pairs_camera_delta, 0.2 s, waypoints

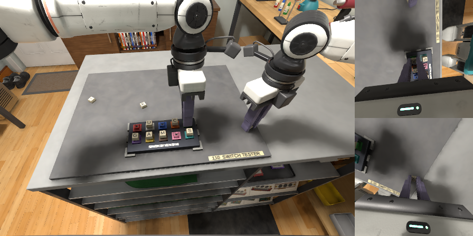R 213 20 474, 0 61 79, 90 -35 27, 17. L 27 2 451, 2 70 72, 11 71 -69, 17. Base. Head 0 52. Camera 411, 0 -62 -79

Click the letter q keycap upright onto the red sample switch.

R: position x=+0 y=+0 z=+0 grip=-17 | L: position x=+1 y=-1 z=-2 rotation rx=-0.1 ry=+0.1 rz=-0.1 grip=-17 | base forward=+0 left=+0 turn_left=+0.0
